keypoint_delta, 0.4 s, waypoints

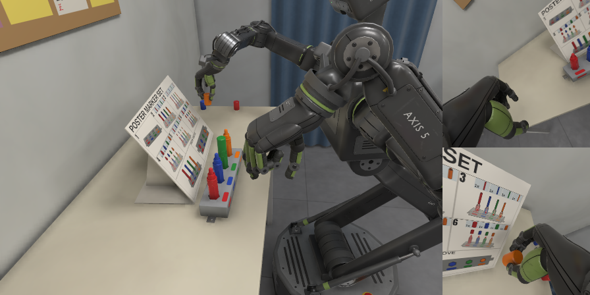R -90 414 1031, -1 100 0, -76 -1 65, 21, tips 15 28 124, 24 63 125, 7 64 125, -10 43 56, -22 42 51. L 59 298 387, 0 100 0, 100 0 -9, 27, tips 15 -17 125, 15 -75 125, 6 -44 74, -10 -41 66, -21 -39 59. Base. Camera 599, -4 53 85, 100 8 0

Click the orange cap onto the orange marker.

R532489408490500510512500491t501515496i498493497m499492497r500499500l501499500 L501500500503500500494499501t500500500i500499500m500500500r500500500l499499499 B500501500
